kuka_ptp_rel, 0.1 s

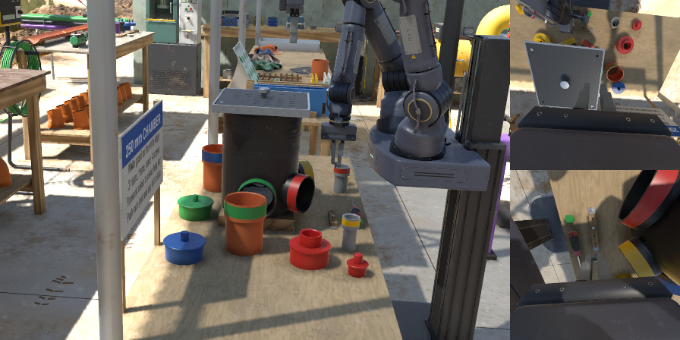R joints -45 49 -10 128 -26 17 -24, 280 -18 863, -1 2 -100, 100 -4 -1, 9. L joints -31 22 -4 68 -16 100 -155, 446 114 1259, -1 -1 -100, 1 100 -1, 18. Torso joints 563. Base. Camera 467 1897 1420, 4 -95 -30, -100 -5 4

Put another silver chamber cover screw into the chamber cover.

R: PTP_REL {A1 1.00, A2 -4.56, A3 1.94, A4 -0.29, A5 1.51, A6 4.84, A7 -1.29}
R: GRIP(0.0)
